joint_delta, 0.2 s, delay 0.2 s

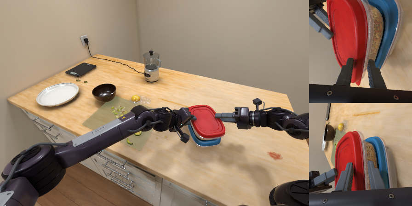R joints 43 110 -84 103 10 40 -39, 439 -468 118, 70 55 -46, -10 -57 -82, 26. L joints 69 -5 -85 74 -31 -13 147, 469 -335 118, 19 -82 -54, 12 56 -82, 26. Torso joints 787. Camera 134 -34 595, 70 -25 -66, -34 -94 0

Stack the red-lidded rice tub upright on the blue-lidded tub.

R498495495495504500496497 L494501497497507500495497
